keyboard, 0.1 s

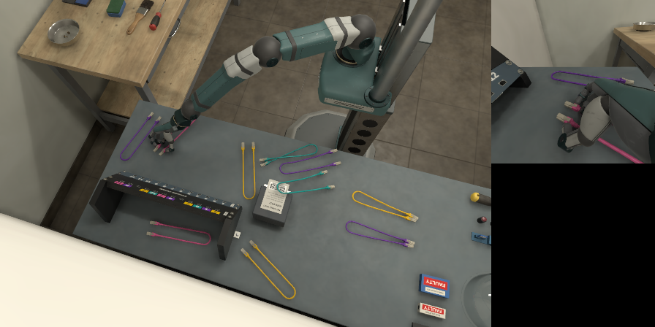R -413 1246 577, -22 73 -65, -87 15 47, 29, tips 16 16 108, 16 77 109, 6 43 74. Base. Camera 2090, -5 93 38, 100 5 0

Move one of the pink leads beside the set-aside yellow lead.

> f1 x4 thumb 0 2 0 index 0 -2 0
